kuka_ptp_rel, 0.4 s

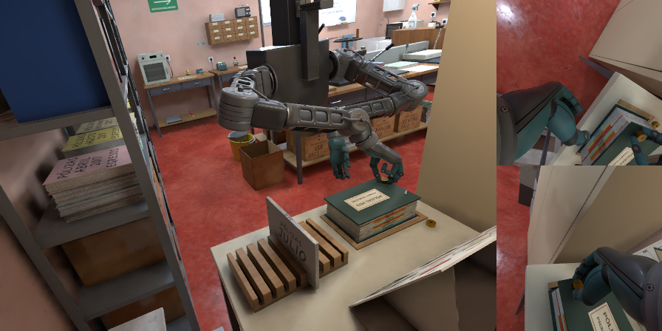R joints 93 43 -110 118 54 -47 53, 486 -55 84, 0 0 -100, 79 62 0, 14, tips 13 33 124, 25 62 125, 7 62 125, -10 43 56. L joints 64 25 -105 134 16 -81 -99, 343 -54 60, 80 -55 -25, 20 -14 97, 41, tips 15 -19 124, 21 -74 125, 4 -75 125, -13 -75 121. Torso joints 305. Base. Camera 918 -785 569, -78 43 -45, 54 83 -12

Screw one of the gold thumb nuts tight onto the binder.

R: PTP_REL {A1 -4.77, A2 -11.42, A3 4.88, A4 -0.90, A5 -7.27, A6 -34.74, A7 45.95}
R: GRIP(0.3)
L: GRIP(40.7)
